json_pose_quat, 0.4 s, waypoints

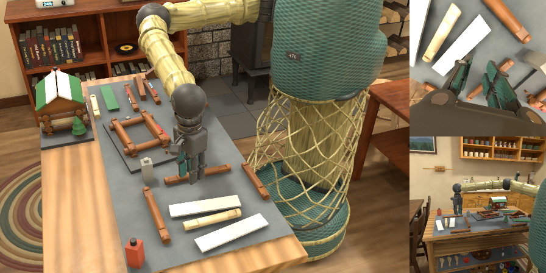R 843 68 104, -1 0 -100, -12 -99 0, 31. Base. Camera 1498 678 851, -62 -53 -57, -65 76 -1
{"arm": {"position": [0.843, 0.068, 0.104], "rotation": [0.002, 0.998, -0.058, -0.007], "gripper": 0.031}, "base": [0.000, 0.000, 0.000]}

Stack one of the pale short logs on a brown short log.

{"arm": {"position": [0.892, 0.169, 0.073], "rotation": [-0.001, 0.964, -0.265, -0.002]}}
